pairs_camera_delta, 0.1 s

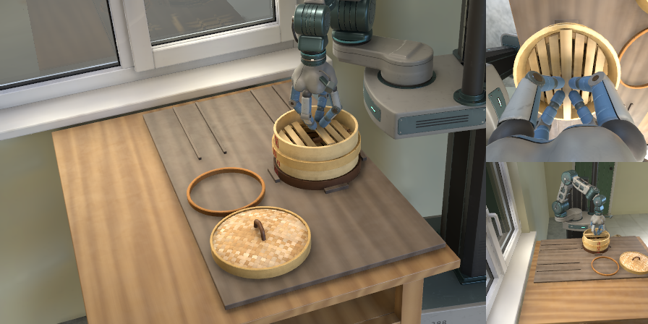R 178 -103 1790, 8 84 54, -89 -19 43, 18, tips 0 -19 156, 18 0 156, 0 18 155, -19 0 156. Base. Camera 1045, -8 -84 -54

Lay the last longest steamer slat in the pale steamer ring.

position x=+2 y=+15 z=+10 grip=-15 thumb thumb_x=+0 thumb_y=+2 thumb_z=-1 index index_x=-6 index_y=+0 index_z=-3 middle middle_x=+0 middle_y=-4 middle_z=-2 ring ring_x=+6 ring_y=+0 ring_z=-3
